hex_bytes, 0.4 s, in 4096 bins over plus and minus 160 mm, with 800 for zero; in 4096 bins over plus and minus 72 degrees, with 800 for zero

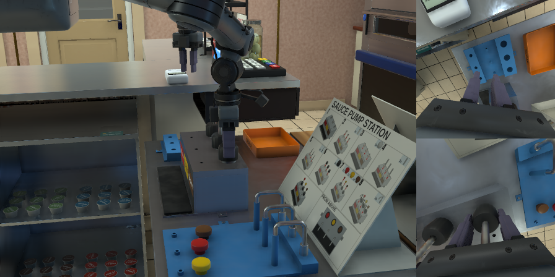R 45 415 1193, 1 100 0, 1 0 -100, 51. L -72 285 1681, 0 100 0, 93 0 -36, 26. Base. Camera 561, -1 31 95, 100 2 0

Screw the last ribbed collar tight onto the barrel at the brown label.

80480A8097F77FFD2A81C800800800800800800BA5800800800
